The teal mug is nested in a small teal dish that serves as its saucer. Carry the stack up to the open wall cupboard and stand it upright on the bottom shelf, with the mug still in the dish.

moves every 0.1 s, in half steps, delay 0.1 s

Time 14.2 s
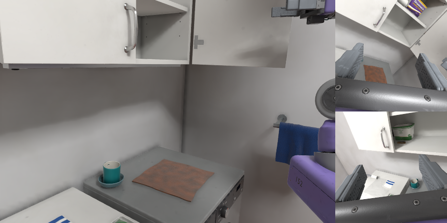C512 R581458432400507505505500600094e661464358 L552458341442507581572458555094e653467262

hold
R500504500 L500504500
R500512500e500512500 L500512500e500512500
R500524500e500526500 L500524500e500526500
R500536500e500538500 L500536500e500538500
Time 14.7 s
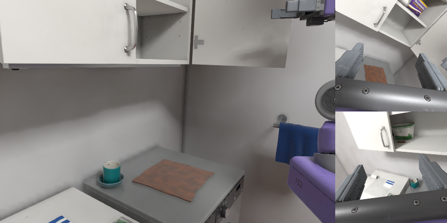C512 R581461432400507505505500600094e661466358 L552461341442507581572458556094e653470262

R500546500e500542500 L500546500e500544498
R500552500e502544500 L500552500e500546496
R500548500e502544500 L500548500e500544498
R500544500e500544500 L500544500e500542500
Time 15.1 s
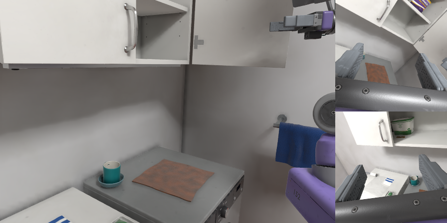C512 R581471432400507505505500600094e661476358 L552471341442507581572458555094e653479261

R500542500e500544500 L500544500e500542500
R500542500e500542500 L500542500e500542500
R500540500e498540500 L500538500e500540500
R500540500e498540500 L500538500e500540500
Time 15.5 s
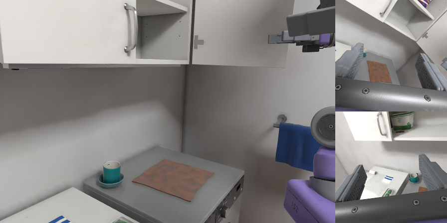C512 R581480432400507505505500600094e661485358 L552480341442507581572458555094e653489261

R500540500e500542500 L500540500e500540500
R500540500e500542500 L500542500e500540500
R500542500e500542500 L500542500e500540500
R500542500e500542500 L500542500e500540500
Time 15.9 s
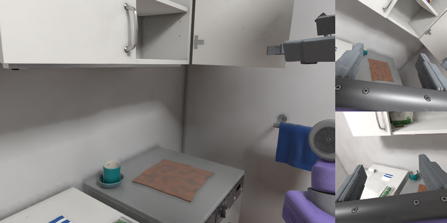C512 R581489432400507505505500600094e661494358 L552489341442507581572458555094e653498261

R500540500e500542500 L500540500e500542500
R500540500e500542500 L500540500e500542500
R500536500e498540500 L500536500e502540502
R500528500e496538500 L500528500e501534506
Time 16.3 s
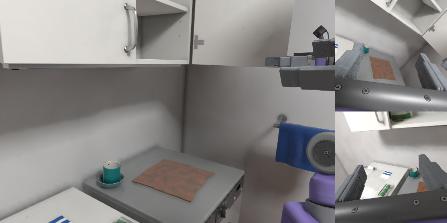C512 R581498432400507505505500600094e661503358 L552498341442507581572458555094e653506261

R500514500e498522500 L500514500e501520506
hold
hold
hold
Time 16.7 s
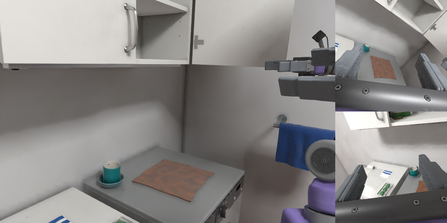C512 R581499432400507505505500600094e661506358 L552499341442507581572458555094e653509262

hold
R498502500
R491506505498500498500
R483514510
R465526520495502495500
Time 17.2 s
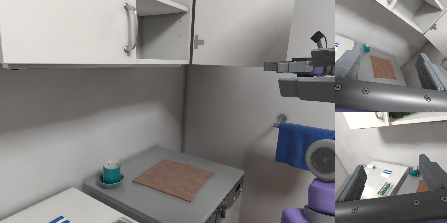C512 R579501433400508504505501600094e660504359 L552499341442507581572458555094e653509262

R450536528493504491500
R433548537491504489500
R423558541489506487500
R418564545488506484500
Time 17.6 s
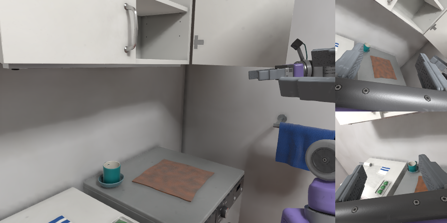C512 R566510440402516507508507599094e655496369 L552499341442507581572458555094e653509262

R418566545488506484500e453448573
R418566545487508486500e449454579
R418568543487508486500
R418568543487508486500
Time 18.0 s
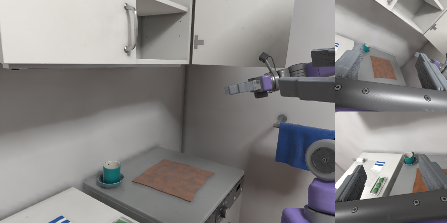C512 R548525450404528509514515598094e645486386 L552500341442507581572458556094e653509262

R418568543487508486496
R421570541488508484500
R421570539489508487483
R421570537489508487500
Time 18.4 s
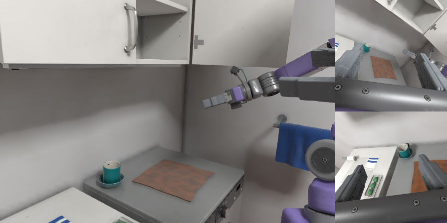C512 R531540458408539511521522595078e632481407 L552500341442507581572458556094e653509262

R421570537487510486483
R421572537487510486500
R421572535489510487483
R421572535489510487500
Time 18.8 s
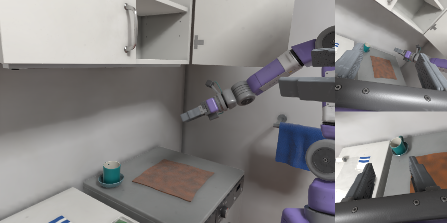C512 R514556466414549513530527592047e618485427 L552500341442507581572458556094e653509262

R422572533487510488483
R422574533487510488500
R422574531489510489486
R422576531489512489500
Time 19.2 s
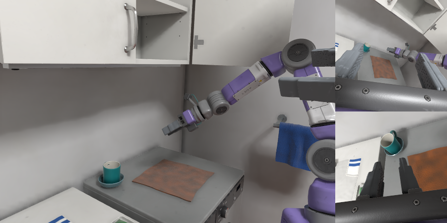C512 R497572473420558514538532587017e602495443 L552500341442507581572458556094e653509262

R424576529489512489496
R424576529491512489500
R426578532491512491500
R424578527491514491500
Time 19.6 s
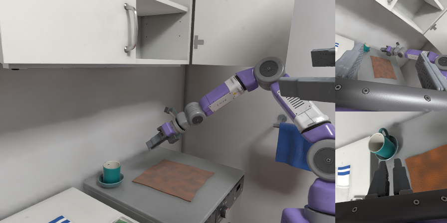C512 R481589478426566515548535580013e586511454 L552500341442507581572458556094e653509262

R429578526491514493500
R437568519493512495500
R450556518495510495500
R464536512498506498500
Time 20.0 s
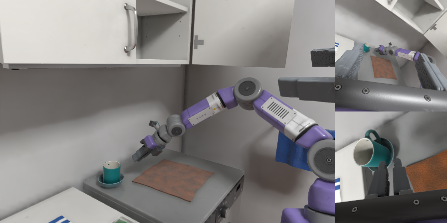C512 R467604482431571517557537574013e573529458 L552500341442507581572458556094e653509262

R479524508498504500500
R489508505
R496502504500502500500
hold
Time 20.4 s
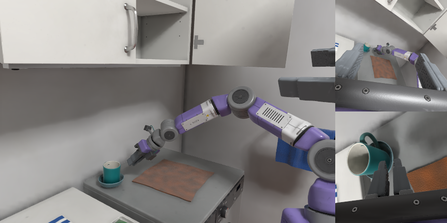C512 R465607483432571518558538572013e570533458 L552500341442507581572458556094e653509262

hold
R496506502
R487512505
R475526509
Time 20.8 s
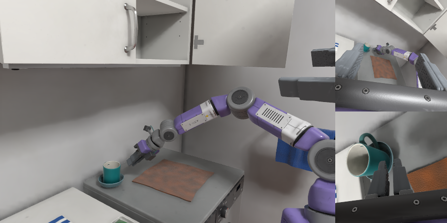C512 R463609483432571518558537572013e569535458 L552500341442507581572458555094e653509262

R466536512
R463544510
R461544508
R469540504
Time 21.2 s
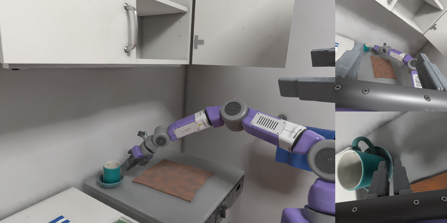C512 R455617485432571518558537572013e563549457 L552500341442507581572458556094e653509262

R480530502
R488520501
R490514499
R494510499
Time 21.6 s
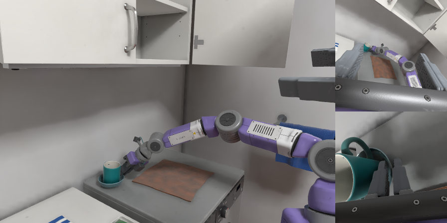C512 R452622486432571518558538572013e560556455 L552499341442507581572458556094e653509262

hold
hold
hold
R500500500502500500487
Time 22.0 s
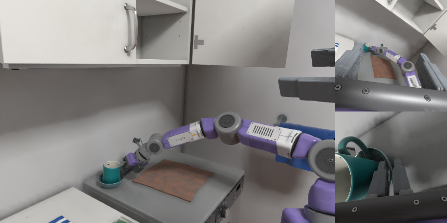C512 R452623486432571518558537572013e560557455 L552500341442507581572458555094e653509262

hold
R500500500500500500500
hold
hold
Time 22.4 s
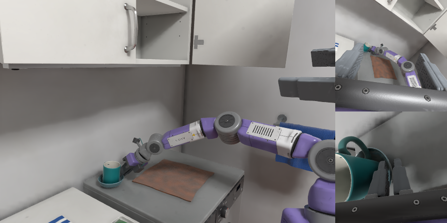C512 R452623486432571519558537572013e560556455 L552500341442507581572458555094e653509262

hold
hold
hold
hold
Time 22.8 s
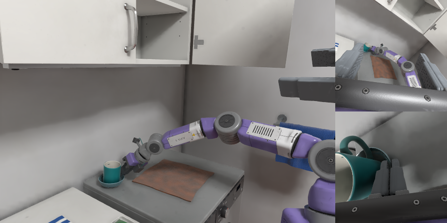C512 R452623485432571519558537572006e560556455 L552500341442507581572458555094e653509262

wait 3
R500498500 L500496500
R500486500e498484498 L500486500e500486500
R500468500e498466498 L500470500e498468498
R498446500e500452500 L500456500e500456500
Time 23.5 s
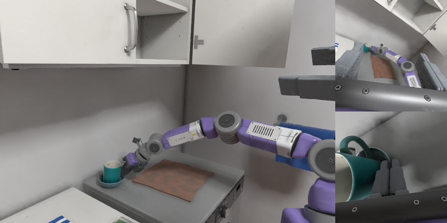C512 R452622486433572519559536572006e559553455 L552497341442507581572458555094e653506262

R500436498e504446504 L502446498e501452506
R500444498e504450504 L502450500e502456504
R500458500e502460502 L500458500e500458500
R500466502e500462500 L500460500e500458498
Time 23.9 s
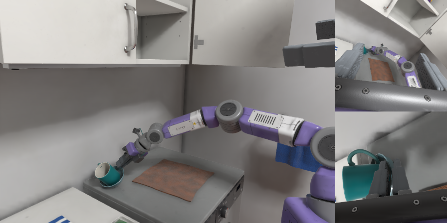C512 R452610485432571519558537572011e560543455 L552487341442507581572458556094e654496263

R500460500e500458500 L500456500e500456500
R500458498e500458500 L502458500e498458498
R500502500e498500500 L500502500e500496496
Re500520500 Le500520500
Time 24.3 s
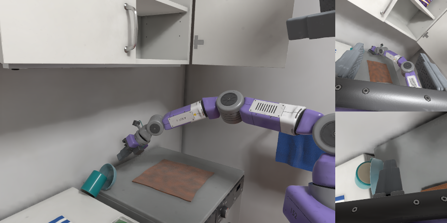C512 R452601486432571519558537572000e560536455 L552478341442507581572458556094e653489262

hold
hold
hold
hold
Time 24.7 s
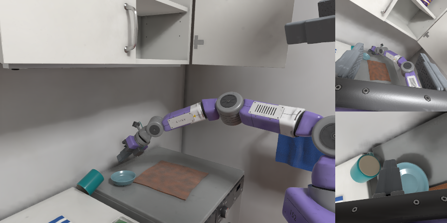C512 R452604486432571519558537572000e560538455 L552481341442507581572458556094e653491263

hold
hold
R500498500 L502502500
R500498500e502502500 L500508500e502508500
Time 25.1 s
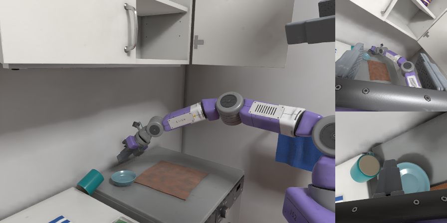C512 R452604486432571518558537572000e560538455 L552481341442507581572458556094e654491263

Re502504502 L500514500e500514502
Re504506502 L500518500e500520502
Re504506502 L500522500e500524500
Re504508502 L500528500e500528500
